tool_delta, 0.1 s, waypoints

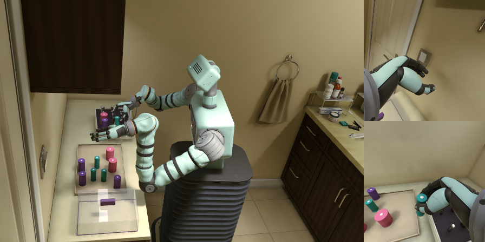R -196 997 1518, -24 75 -62, -93 1 37, 19, tips 12 23 104, 18 54 105, 3 55 105. L -221 801 1104, -92 33 21, 26 10 96, 31, tips 13 -17 104, 18 -61 105, 4 -61 105. Base. Camera 2013, 8 53 84, 99 -14 0

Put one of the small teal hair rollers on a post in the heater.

R461537465501504496486t500508498i500495499m500497499 L500501500500500500499t500500500i500500500m500500500 B500500500
